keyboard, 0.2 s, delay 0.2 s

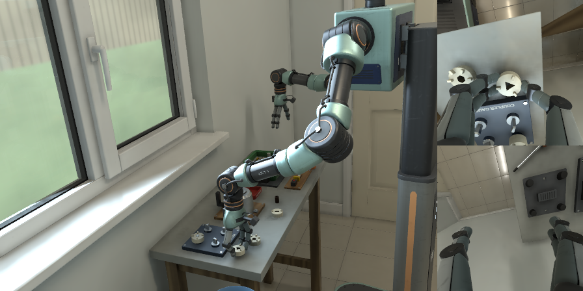R 269 580 1974, 0 100 0, -58 0 -82, 126, tips 0 -75 146, 12 74 147, -12 74 147. L -10 719 1080, -1 100 -1, -63 -1 -77, 32, tips 0 25 144, 12 -25 146, -12 -25 146. Base. Camera 745, -3 33 95, 100 10 0

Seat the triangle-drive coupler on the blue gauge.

L> a14 r22 w21 q9 x15
